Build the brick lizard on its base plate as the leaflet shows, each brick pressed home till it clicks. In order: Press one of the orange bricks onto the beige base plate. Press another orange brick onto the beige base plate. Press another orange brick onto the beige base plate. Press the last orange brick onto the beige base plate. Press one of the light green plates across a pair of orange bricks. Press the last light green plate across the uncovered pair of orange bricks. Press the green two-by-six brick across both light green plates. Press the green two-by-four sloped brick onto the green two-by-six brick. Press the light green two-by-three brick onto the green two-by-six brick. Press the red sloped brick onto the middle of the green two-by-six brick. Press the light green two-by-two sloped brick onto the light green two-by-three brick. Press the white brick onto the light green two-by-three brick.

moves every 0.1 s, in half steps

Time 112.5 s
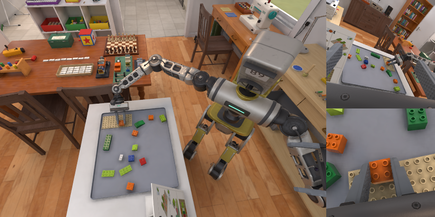C551 R436710385508571430401500488030e492643452 L593611288401507515512468594110e666677280

R498508497499498498500
hold
hold
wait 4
R499500503
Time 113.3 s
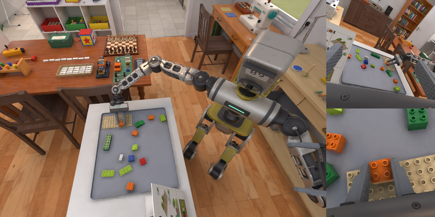C551 R436711385509571430401500487030e491644451 L593611288401507515512468594110e666677280

hold
hold
hold
R500506500
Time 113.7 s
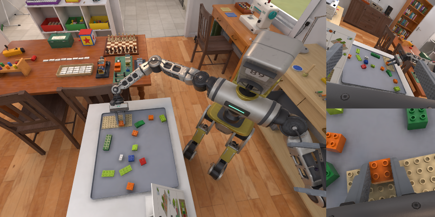C551 R436711385509571430401500487030e491644451 L593611288401507515512468594110e666677280

R500512500
R500520500501500502500
R500528500504500502500
R500526500
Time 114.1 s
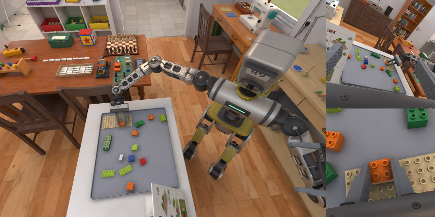C551 R436712385509570430401500487030e491644450 L593611288401507515512468594110e666677280

hold
hold
R500526500504500500500
R500530500
hold
R500530500506500499500
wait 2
R500516500503500498505
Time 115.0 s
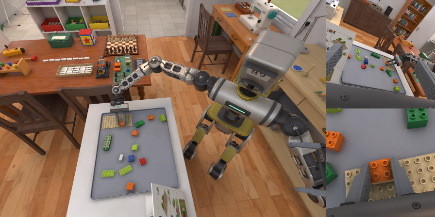C551 R436712385509570429401499488030e491645450 L594611288401507515512469594110e666677280

R500504500502500499510
R502500499
hold
hold
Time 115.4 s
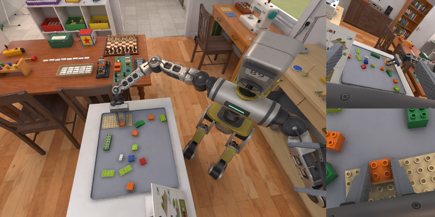C551 R436712385509571430401500488033e491644451 L593611288401507515512468594110e666677280

hold
hold
R500496500
R500474500
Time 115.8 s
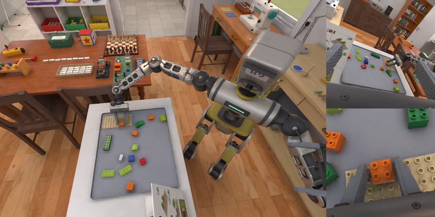C551 R436711385509571430401500487040e491644451 L593611288401507515512468594110e666677280

R509452504
R542448512502502499500e535472549
R577458523504504500507e556464569
R595472529504504500500
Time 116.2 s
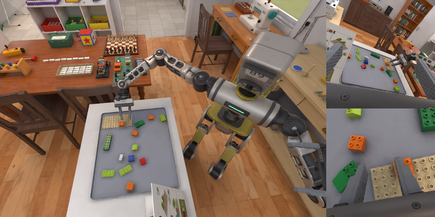C551 R445702387508572431401500489042e499638460 L593611288401507515512468594110e666677280

R602482529504504500500
R605494530504504500500
R605498530505504501500
R605506530504504500500
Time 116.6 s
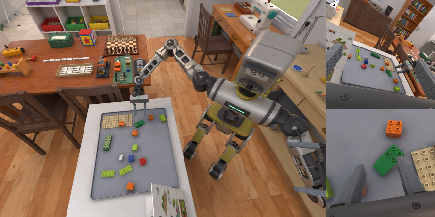C551 R467700394504575434400499493047e515629472 L593611288401507515512468594110e666677280

R598514527504504500500
R571526520504504500500
R541532513
R516524504
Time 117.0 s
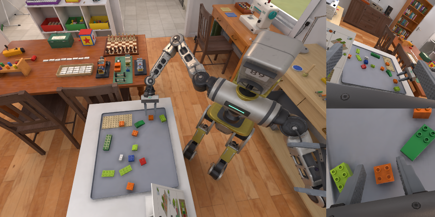C551 R483705398502577436400500496047e524623476 L593611288401507515512468594110e666677280

hold
hold
hold
hold
R498524501
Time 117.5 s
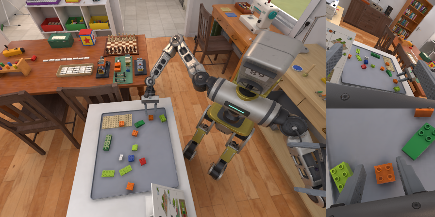C551 R483706398503577436400500496047e524624476 L593611288401507515512468594110e666677280

R497544502502498499500
R497542502e482526497
R498528501e490520499
R501514502e495510499
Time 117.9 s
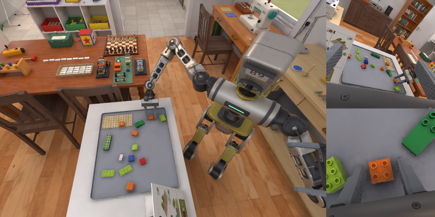C551 R482714398504577436400500495047e521628475 L593611288401507515512468594110e666677280

R501506502500500500500e496502498
hold
R500500500500500500460
R500500500500500500460
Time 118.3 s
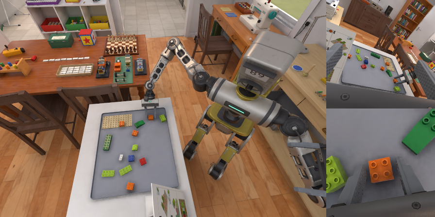C551 R482714399504577436400500495032e520628475 L593611288401507515512468594110e666677280

R500500500500500500460
R500500500500500500490
R497496499500500500490
R491478501500500500490
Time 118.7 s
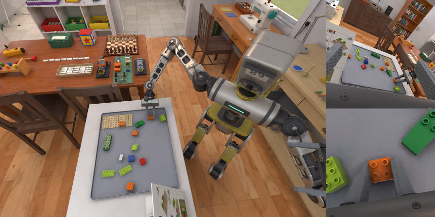C551 R482713398504577436400500495031e520628475 L593611288401507515512468594110e666677280

R479460501
R454452502500498500500
R427452503500496500500
R408464502499496498500
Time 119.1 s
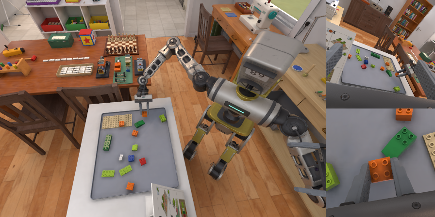C551 R470703399505577436400501493031e519628474 L593611288401507515512468594110e666677280

R402476504500496500500
R399488503498496501500
R399498503499496503500
R399508503501496502500
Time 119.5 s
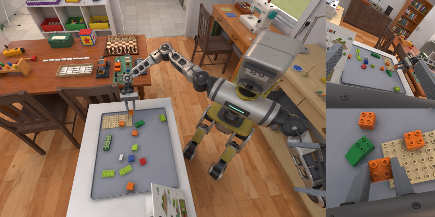C551 R448701400507576436401500489031e507634467 L593611288401507515512468594110e666677280

R404518504501496502500
R425528504
R448536503
R474536504500500500500
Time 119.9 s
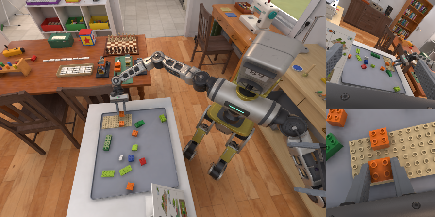C551 R434708401508576436401500488031e495641457 L593611288401507515512468594110e666677280

R490528503
R498516501
hold
hold
hold
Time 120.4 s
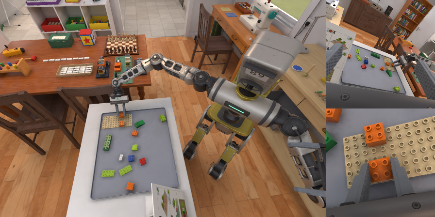C551 R434711401508576436401500487031e494642454 L593611288401507515512468594110e666677280

R501502502
R501504502
hold
hold
hold
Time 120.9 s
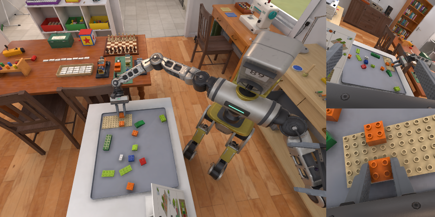C551 R434711401508576436401500487031e494642454 L593611288401507515512468594110e666677280

R500504500
R500512500
R500520500503500501500
R500524500504500502500
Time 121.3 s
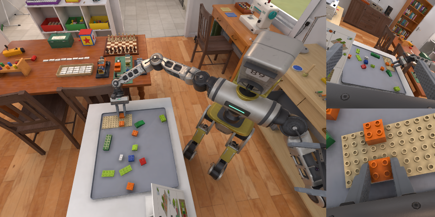C551 R434713401508577436401500488031e493642454 L593611288401507515512468594110e666677280

R500524500
hold
hold
R500510500503500501505
R500502500500500500510
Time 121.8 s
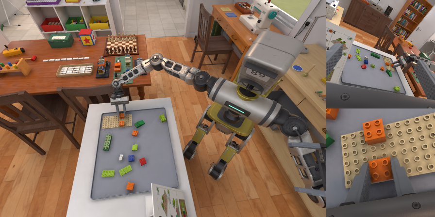C551 R434713401508576436401500488031e493642454 L593611288401507515512468594110e666677280

R500500500
R500490500
R500470500
R501452495
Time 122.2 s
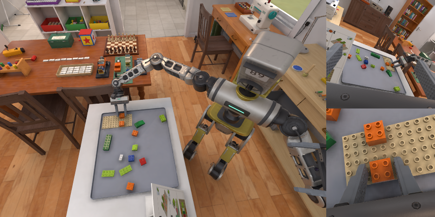C551 R434710401508576436401500488041e494642455 L593611288401507515512468594110e666677280

R511452460500502500500
R520466422500506500507
R524480401497508499500
R527488395497508499500
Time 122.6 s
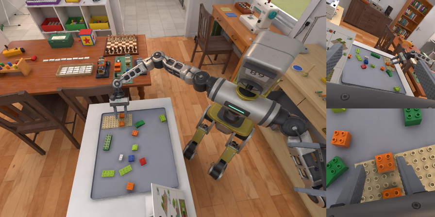C551 R437703390506576436400500491048e495640456 L593611288401507515512468594110e666677280

R528494392497508499500
R528496392497510499500
R526498393497510499500
R527498395496508500500
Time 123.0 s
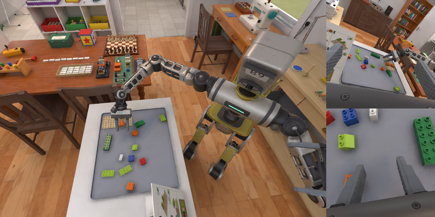C551 R443701364501575434400500498048e491643451 L593611288401507515512468594110e666677280

R527498395496508500500
R527498395497508499500e472512449
R526500393497510499500
R526500393497510499500
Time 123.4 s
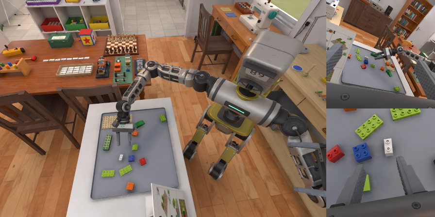C551 R449701341497573432400500504048e485646439 L593611288401507515512468594110e666677280

R528504396497510499500
R527504395498508501500
R527504395498508501500
R527504395497510499500
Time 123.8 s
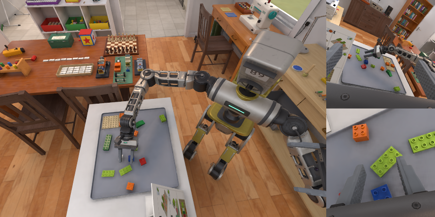C551 R454702317493572431401500510048e480650423 L593611288401507515512468594110e666677280

R526508397497510499500
R526510400498508501500
R520514418498508501500e503506423
R514516442e504504446
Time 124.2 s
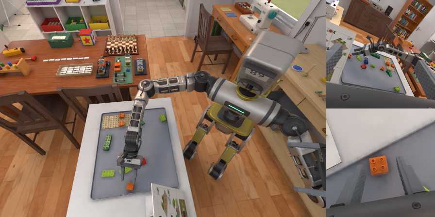C551 R460704296489571431401500516048e480652404 L593611288401507515512468594110e666677280

R507510473498502501500
R502504492
hold
hold
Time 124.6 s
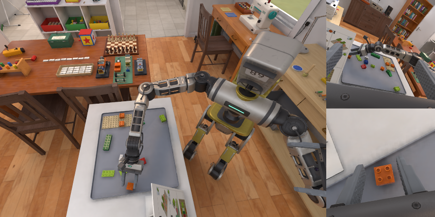C551 R460705293488571431401500517048e480653401 L593611288401507515512468594110e666677280

R500524500499500498500
R500544500
R500544500
R498528501
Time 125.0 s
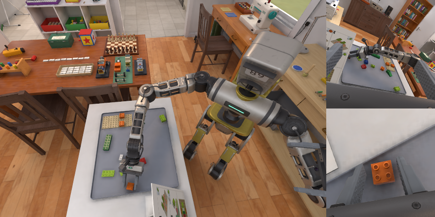C551 R461711293488571430401500517048e481656400 L593611288401507515512468594110e666677280

hold
R500504500
hold
R500500500500500500460
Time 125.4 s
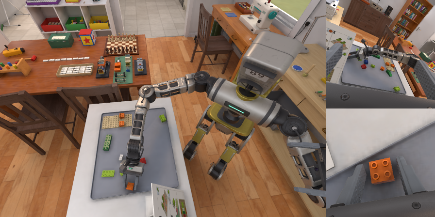C551 R460714293488571430401500517048e481656400 L593611288401507515512468594110e666677280

R500500500500500500460
R500500500500500500469
hold
R496492509500502500500
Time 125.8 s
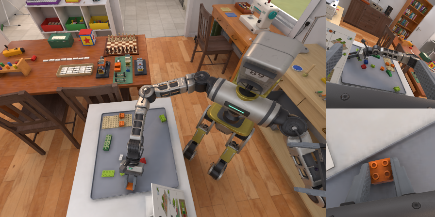C551 R460714293488571430401500517030e481656400 L593611288401507515512468594110e666677280

R489476523500508500500
R477464547500516500500
R467464572500526500500
R459474590500532500500
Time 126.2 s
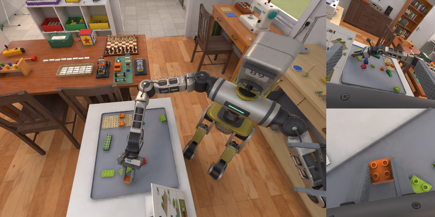C551 R456708303480571432404500529030e479653409 L593611288401507515512468594110e666677280

R456480597500534500500
R457486599500534500500
R455488600500534500500
R455490600502534499500e514480569
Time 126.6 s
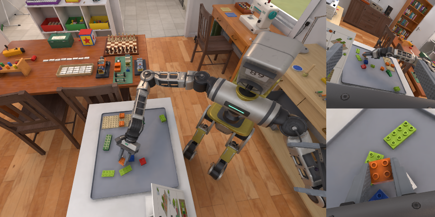C551 R447704324463570439415500552030e481650427 L593611288401507515512468594110e666677280

R456492601502536499500e517478567
R456494601500536500500
R456496601500534500500
R456496601500534500500
